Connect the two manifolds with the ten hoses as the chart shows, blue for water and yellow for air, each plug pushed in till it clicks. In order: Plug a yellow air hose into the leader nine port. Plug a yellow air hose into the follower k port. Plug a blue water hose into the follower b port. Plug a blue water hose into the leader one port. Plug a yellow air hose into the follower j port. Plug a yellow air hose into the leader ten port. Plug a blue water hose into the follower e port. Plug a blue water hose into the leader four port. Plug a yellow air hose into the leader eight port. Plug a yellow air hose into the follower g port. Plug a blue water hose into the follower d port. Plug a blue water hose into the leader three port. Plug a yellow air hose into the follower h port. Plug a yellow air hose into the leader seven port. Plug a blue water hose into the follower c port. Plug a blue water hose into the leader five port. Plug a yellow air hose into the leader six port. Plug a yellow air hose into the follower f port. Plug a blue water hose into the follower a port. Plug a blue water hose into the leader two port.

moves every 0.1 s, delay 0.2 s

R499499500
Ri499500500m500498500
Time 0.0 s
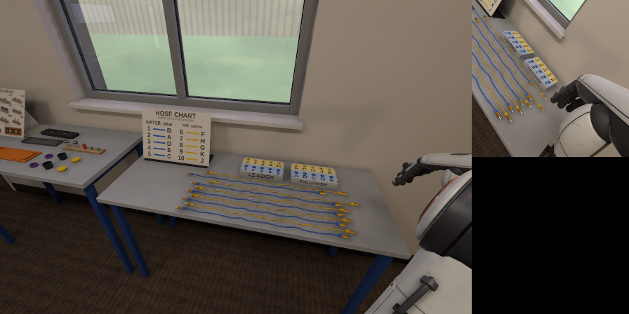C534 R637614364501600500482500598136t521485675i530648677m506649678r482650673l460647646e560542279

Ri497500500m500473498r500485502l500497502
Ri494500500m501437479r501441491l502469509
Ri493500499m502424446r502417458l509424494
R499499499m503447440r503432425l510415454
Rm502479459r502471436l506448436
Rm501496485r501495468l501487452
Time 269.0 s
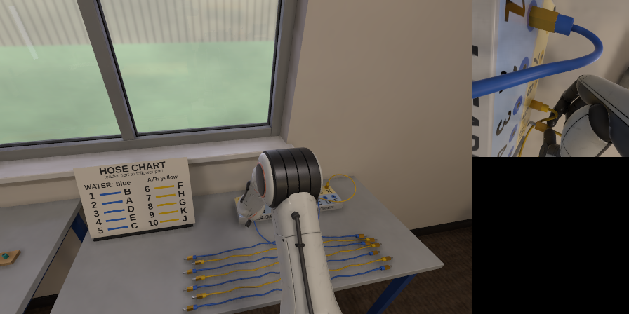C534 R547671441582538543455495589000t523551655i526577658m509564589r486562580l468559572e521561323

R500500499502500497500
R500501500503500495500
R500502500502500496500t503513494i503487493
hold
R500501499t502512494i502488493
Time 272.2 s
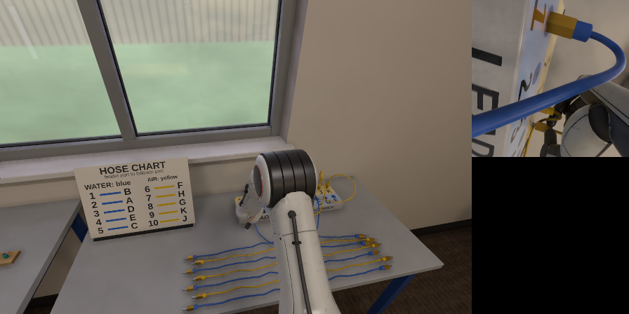C534 R547674441582537544455494589000t522552655i526578659m509564589r486562580l468559572e521563325

R500510497497500505500
R500511496
R500512495
R501512496
R501513497
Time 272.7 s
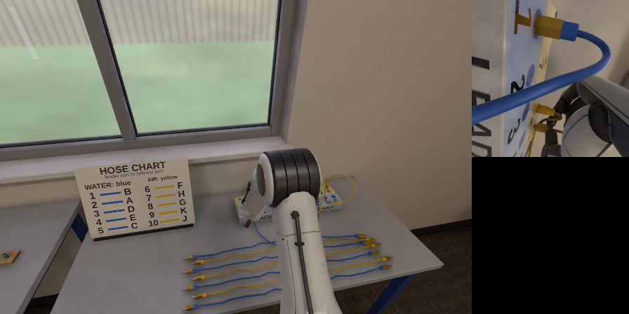C534 R546675441579543543455493589000t520553655i526578659m509564589r486562580l468559572e522562324

R502513498
R502513498
R502510498
R502506498
R502502499
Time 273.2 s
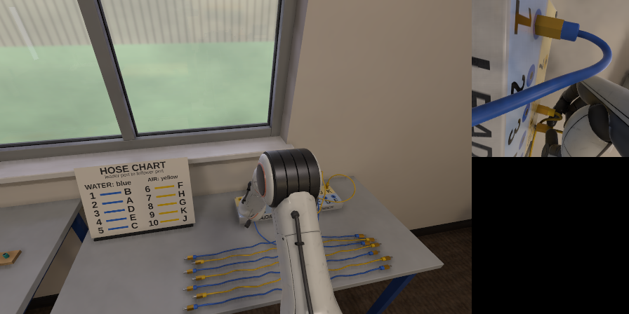C534 R546675442579543543455493589000t520552655i526578659m509564589r486562580l468559572e522562325

R502499499
R502499499
hold
hold
Rt506521489i504479486m500500501r500499501l500500501
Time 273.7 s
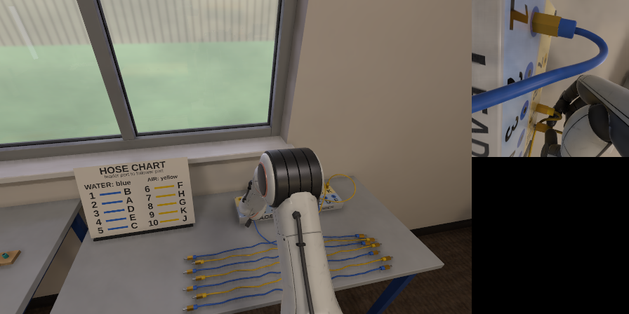C534 R547674441579544543455494589000t521552655i526578659m509564589r486562580l468559572e522561323

Rt505511494i502490492m500498507r500500504l501499502
Rt504500498i500503496m499501510r500495508l501498506
Rt503496500i499507498m499499513r500498507l501498507
Rt503495500i499507499
Rt501495501i499506501m500498506r500500503
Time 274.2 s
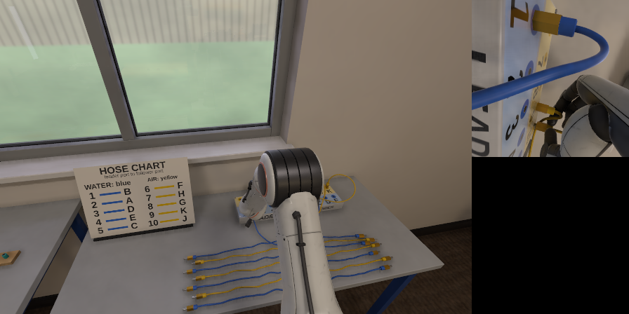C534 R547674441579544543455494589000t523552654i526580656m509564597r486558586l469557577e522561323

Rt500498500i499504500m500500502r500500503l500500502
Rm500500501r500500503l500500502
R501497500499500502500r500500503l500500502
R502492501497500505500t500501500l501500502
R503488501495499507500i499500500r500499502
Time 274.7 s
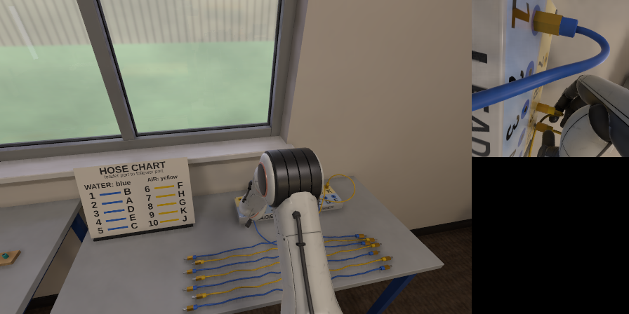C534 R547674441579544543455494589006t525547655i525588656m509562605r486558591l469557582e522561323

R504487501494499508500i500499500l501499501
R503490501496500506500i500498500
R501495500498500503500l500499501
hold
hold
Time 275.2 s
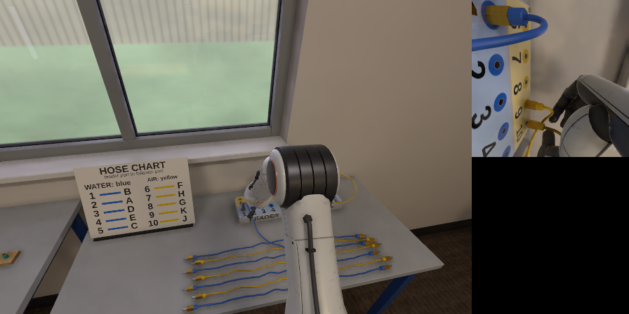C534 R548670442574555539455497589005t525548655i525587656m509562605r486557594l470556584e525556318

Ri500499500
Rt500504500i501495500l501500500
hold
Rt500504500i501495500
Rt499503500i500495500
Rt500503500i500495500
Rt500503500i500495500
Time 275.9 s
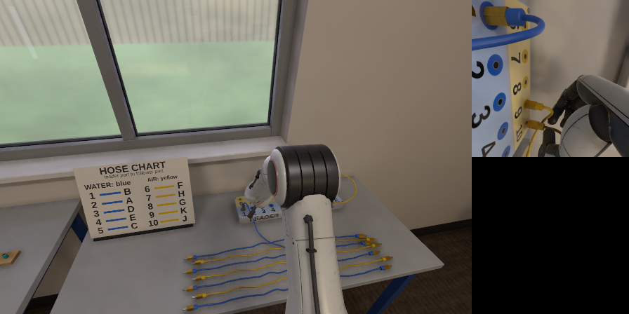C534 R548670441573556539455497589000t525552655i526582657m509562605r486557594l470556584e526556318

Rt500504500i500495500
Rt500504499i501494499
Rt500505499
Rt500501499i500498499
Rt501509495i501491494m500500498r500500498l500500498
Rt502517490i503483489m500500495r500500496l500500496
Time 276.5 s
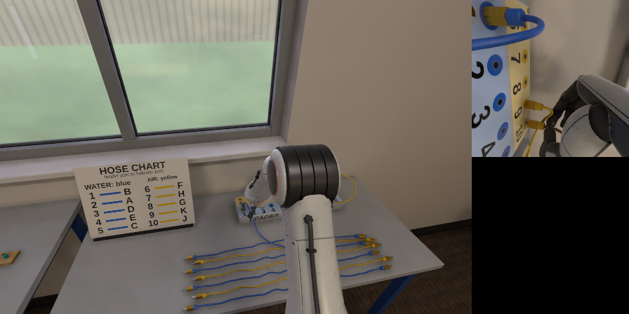C534 R548670442573556539455497589000t524555656i526576658m509562605r486557594l470556584e526556318

Rt504522487i505479486r500500496l501501496
Rt503520489m500500495r500500496l501501496
R500500499m500500496r500500496l501501497
R500502499i504481488m500500496r500501496l500501497
R500505499m500500496r500501496l500501497
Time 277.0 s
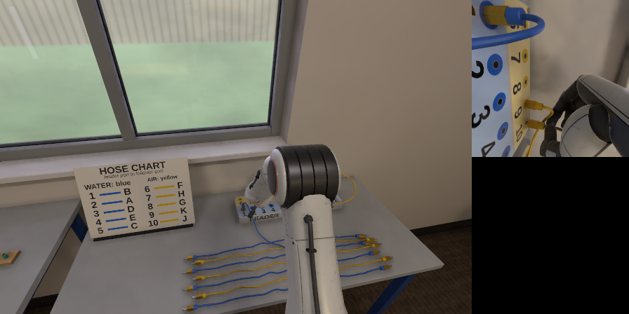C534 R548670442573556539455497589000t524557654i527574656m509562599r486557589l470556580e526556318

R500507498m500500496r500501496l500501497
R500510497m500500496r499501496l500501497
R500512496m500501496r499501497l500501497
R500514496r499501497l500501498
R500515497m500502498r500502498
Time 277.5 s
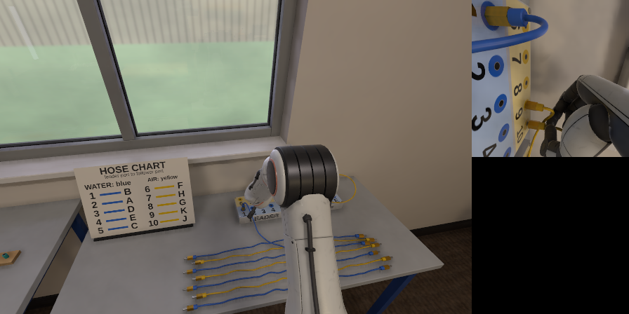C534 R548671442573555540455496589000t524558654i527574656m509562593r486558583l470558575e526556319

R501516498
R503517497r500502499
R503517495
R502518493
R501517493
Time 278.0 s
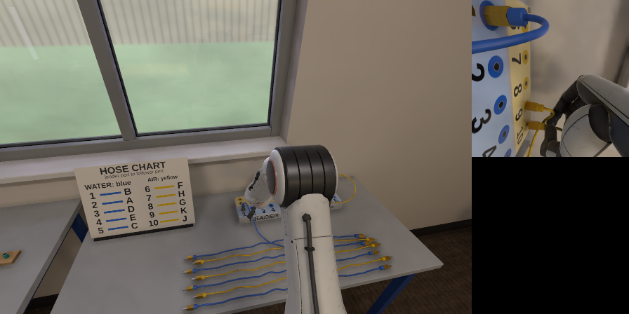C534 R548671443573555540455495589000t524558653i527574656m509564589r486560580l469559573e526557320

R500514496
R500512497
R500506498
R500504498
hold
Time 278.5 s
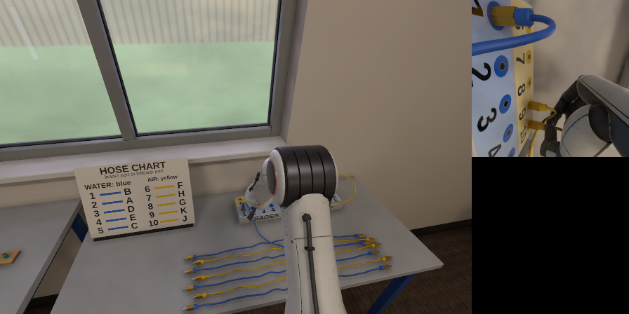C534 R548672442573556540455495589000t524558654i527574656m509564589r486561580l469559572e526557320

R500504498
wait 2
R500502498t503517491i504484490m500499501r500500501l500500501
R500499498t501505496i501496495m500501504r500497504l501498505
R497495497t500491501i499510499m500496510r500497509l501497510
R492491495t500487501i498515500m500499508r500498507l501498506
R485484491t500486501i498514501
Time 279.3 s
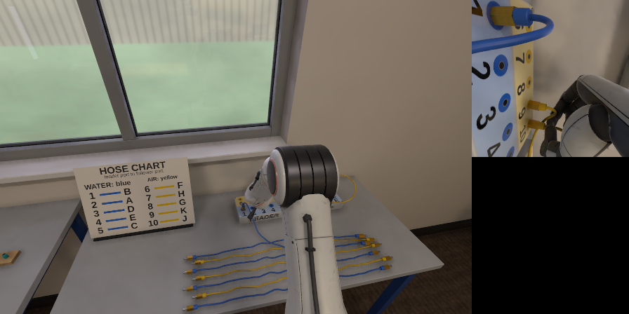C534 R548672441573556539455497589000t524557653i527575656m509564592r486559583l469558576e526556319

R480480488t500493500m500500503r500500503l500500502
R481478488501501501500t500498500i500501500m500500503
R485477489502502503500t500501500m499500506r500500503l500500502
R491475487505506506500i500498500m499500503r500500503l501500502
R497474486507509509500m500500503r500500503
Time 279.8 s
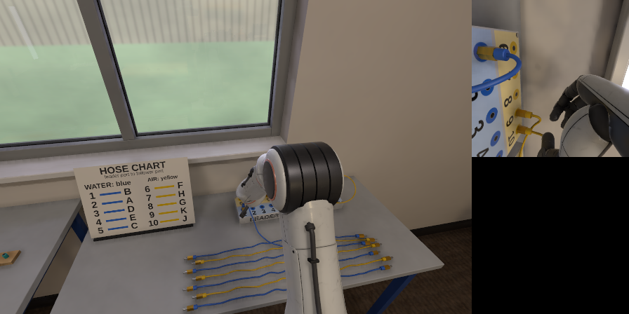C534 R540664437573556540455496589012t524543654i524591657m509562601r486558590l469556582e523551312

R505477486508512511500l501499501
R512481487508513511500
R516485488507513510500
R519488489507514510500
R520491489507515509500
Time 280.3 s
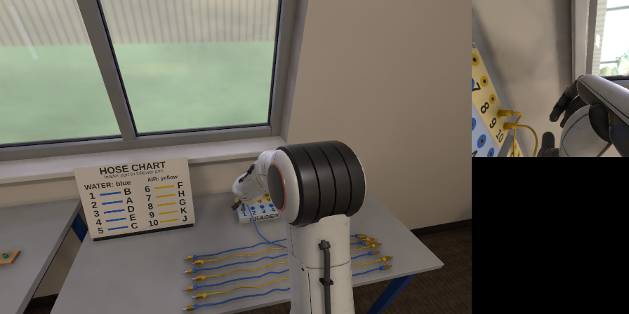C534 R540652430569563536472477593010t524544654i525590657m509562605r486557594l470555584e523545302

R519492490507514509500
R519494489507514509500
R519495489507515509500
R518496490507514508500
R518497490507514508500
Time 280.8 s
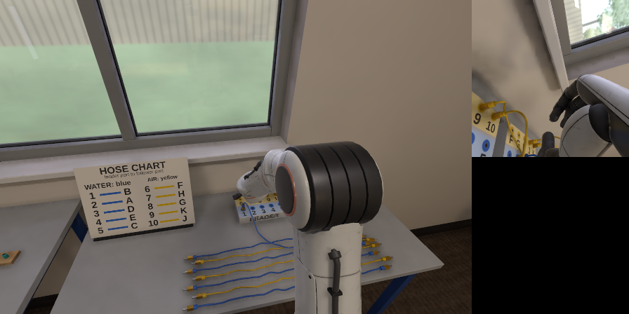C534 R549648424564572527503462593010t524544654i525590657m509562605r486557594l470555584e525543298

R518498489507515508500
R518498489507515508500
R517498490507514508500
R517498490508514507500
R517499490508515507500
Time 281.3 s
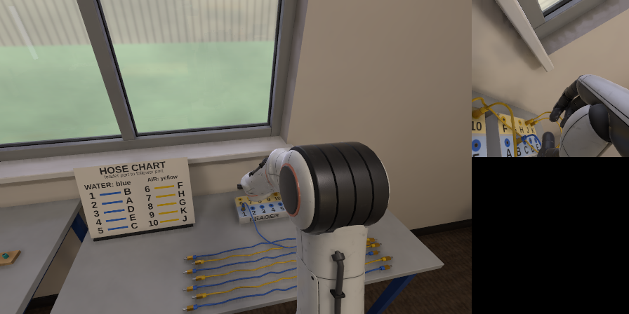C534 R560647418556580521537453580010t524544654i525590657m509562605r486557594l470555584e526543297

R517500490507515507500
R516499490507515506500
R516499490508515506500
R515499491508515506500
R515499491508515506500
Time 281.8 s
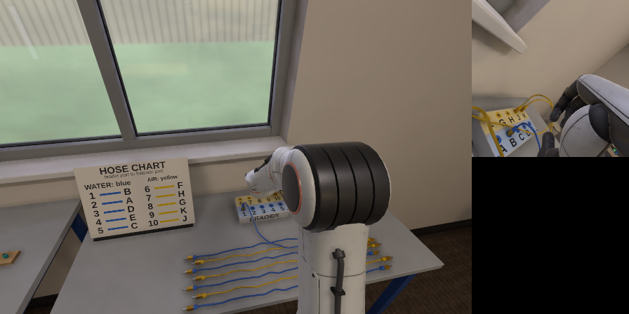C534 R568647412550584519564449558010t524544654i525590657m509562605r486557594l470555584e527543298

R516499490509515506500
R516499490508515505500
R515500490508515505500
R515500491508516505500
R515500491508516505500
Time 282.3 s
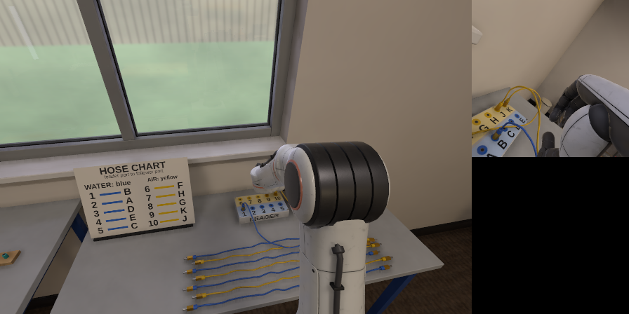C534 R577647408545587520582451529010t524544654i525590657m509562605r486557594l470555584e528544299

R515500491508515504500
R515500491509515504500
R514501491509516504500
R514501490508516503500
R515501491507515503500
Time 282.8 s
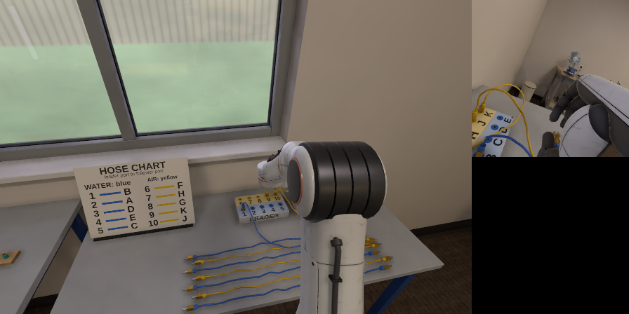C534 R584648404543588522590456499010t524544654i525590657m509562605r486557594l470555584e530545302

R515502491507515503500
R515503491508516503500
R514503491508517503500
R514504492508517503500
R514505492507516502500
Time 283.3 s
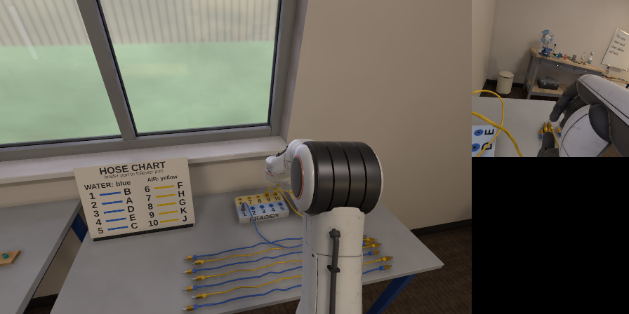C534 R593649399544587523586467462010t524544654i525590657m509562605r486557594l470555584e532547306

R514506491507516502500
R514508491507517502500
R513509492507517502500
R512510493506516501500
R512511492506517501500
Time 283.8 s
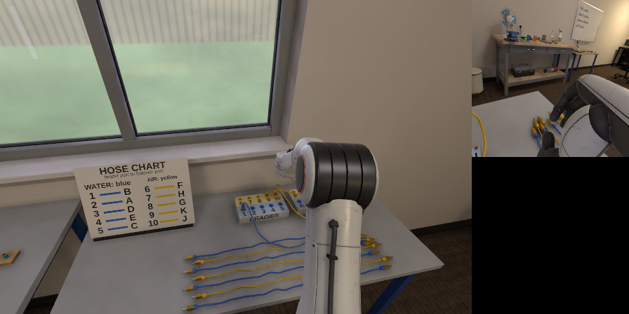C534 R600652395546586521573477435010t524544654i525590657m509562605r486557594l470555584e536551313

R512514493506517502500
R512515494506517501500
R511516494505517501500
R510517494505517501500
R510518494505517501500
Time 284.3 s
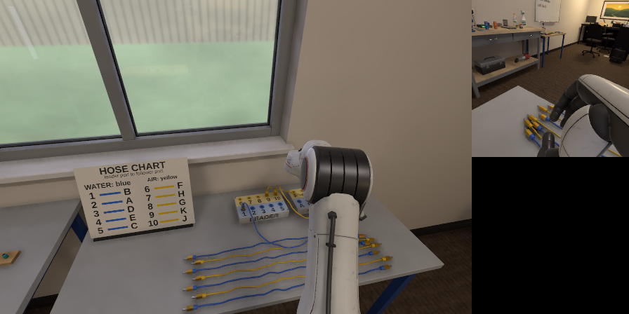C534 R607661391551585515545488411010t524544654i525590657m509562605r486557594l470555584e541558320

R511519495505517501500
R511521496505517501500
R511522496505516500500
R510521497503511500500
R510518497502506500500
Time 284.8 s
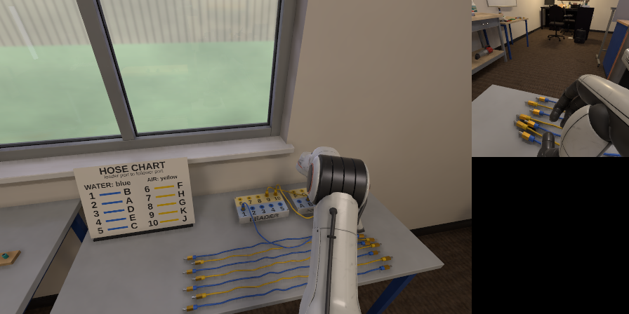C534 R613672388553585505513498401010t524544654i525590657m509562605r486557594l470555584e548569329

R506510498
R501502499
hold
hold
hold
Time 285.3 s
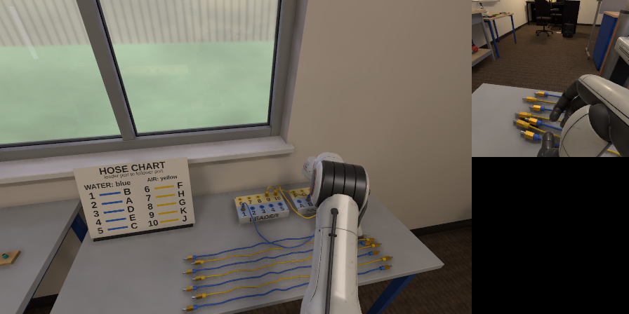C534 R617678387553584503505500400010t524544654i525590657m509562605r486557594l470555584e551575333

hold
R501507501500501500500
R502515503
R505518503500501500500
R507516501500501500500
R508515500
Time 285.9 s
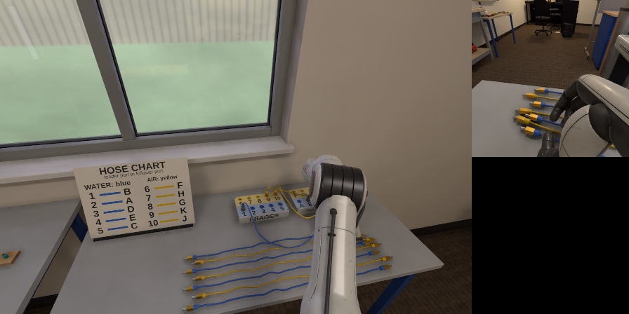C534 R617683388553585502504500400010t524544654i525590657m509562605r486557594l470555584e552578334

R508513500
R505510500
R503508499
R504505499
R507501499
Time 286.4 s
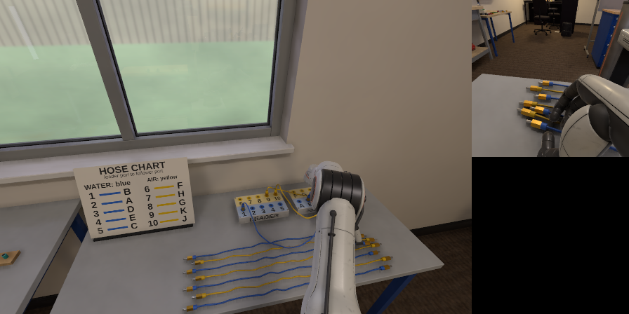C534 R621690389553585501503500400010t524544654i525590657m509562605r486557594l470555584e555584337

R508499499
R507499499
R504499500
hold
Ri500499500
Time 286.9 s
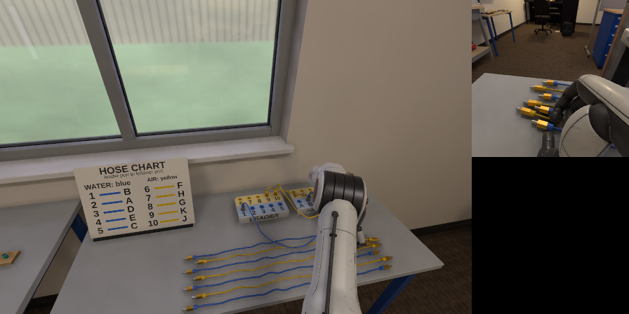C534 R624691389553585501503500400010t524544654i525589656m509562605r486557594l470555584e556586338

hold
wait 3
R499499498
R499498497
hold
hold
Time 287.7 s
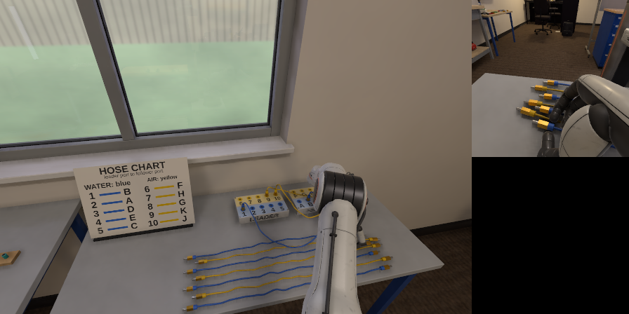C534 R625691389553585501503500400010t524544654i525589656m509562605r486557594l470555584e557586338

hold
Rt500504500i501495500
hold
Rt500504500i500495500
Rt500503500i500495500
Ri500495500
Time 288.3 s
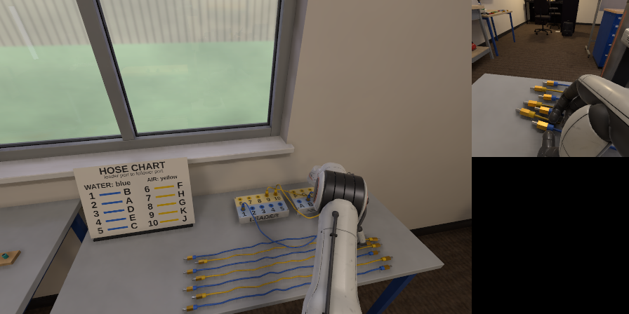C534 R624691388553585502503500400005t524547654i526585657m509562605r486557594l470555584e556585337

Rt500503500i501495500
Rt500504500i501495500
Rt500504500i501495500
Rt500503499i500496498
Rt502512494i502488493m500500497r500500497l500501497
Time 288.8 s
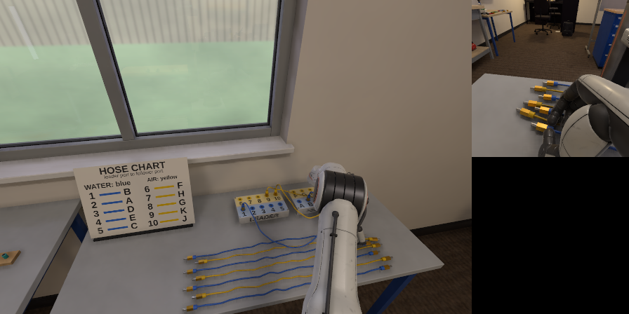C534 R624691388553585502503500400000t524551655i526579657m509562605r486557594l470555584e556585337

Rt503520490i504480488m500499495r500500496l501500496
Rt504523488i505478486r500500496l501501496
R500498499m500500495r500500496l501501496
R500495499m500500495r500500496
R499492499m500500496r500501496l500501497
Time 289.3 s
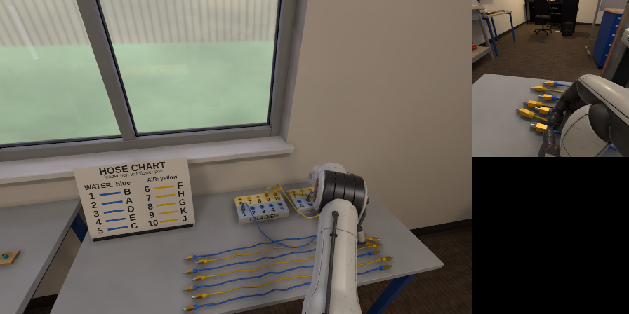C534 R624691388553585502503500400000t524551656i526578658m509561601r486557590l470556581e556585337

R499489499i505478486m500500496r500501496l500501497
R499486499m500500496r499501496l500501497
R500482499m500500496r499501496l500501497
R500480499t504524487m500501497l500501497
R500480499m500502498r500502498l500501498
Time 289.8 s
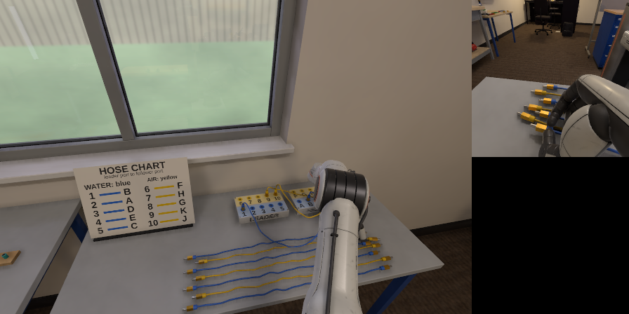C534 R624687388553585502503500400000t524551656i526578658m509561594r486558584l470558576e556583336

R499485499
R500492500m500502498r500502498
hold
hold
hold
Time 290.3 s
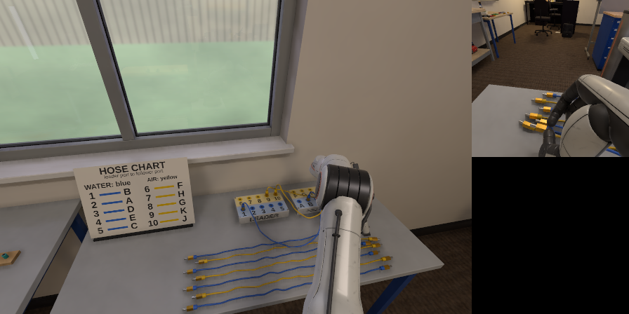C534 R624678389553585502503500400000t524551656i526578658m510564590r486560580l469559573e555579334

hold
hold
R498499499
hold
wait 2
R500488500501501501500
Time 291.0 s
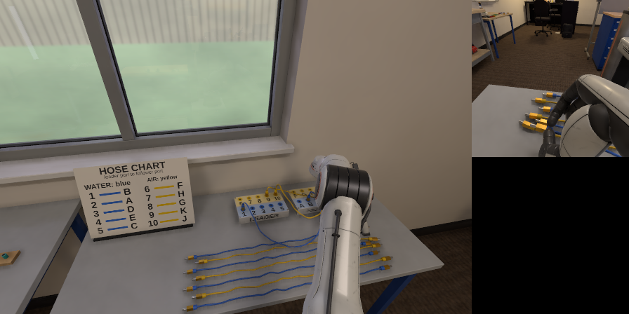C534 R624679389553585502503500400000t524551656i526578658m510564589r486561579l469559572e555579334

R500477501503502502500
R499474501508504505500
R499479501512506509500
R500482502514506510500
R500483503514506510500
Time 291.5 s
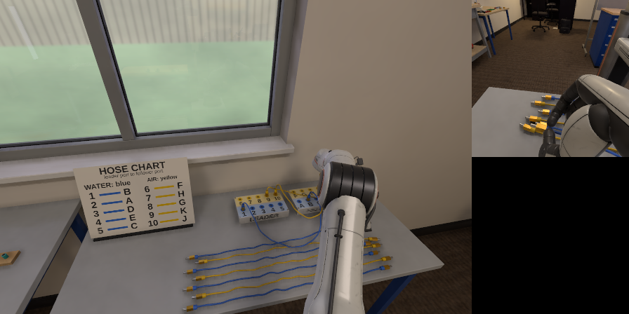C534 R624672389550586505500506400000t524551656i526578658m510564589r486561579l469559572e556574331

R500483502514507510500
R500483502515507510500
R499483502515507509500
R499484502515507509500
R499485503515507510500
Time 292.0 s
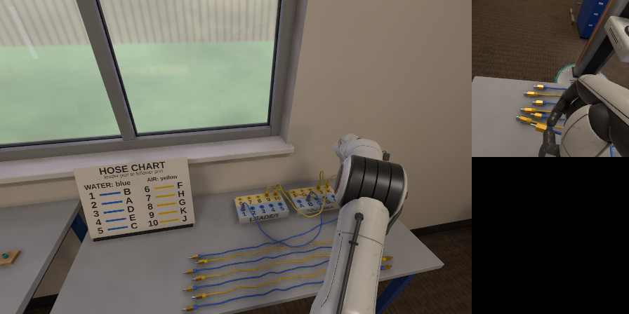C534 R623663392536591523484530406000t524551656i526578658m510564589r486561579l469559572e559564321

R499485502514507510500
R499485503514507509500
R499486503515508509500
R499487503515508509500
R499486503514508508500
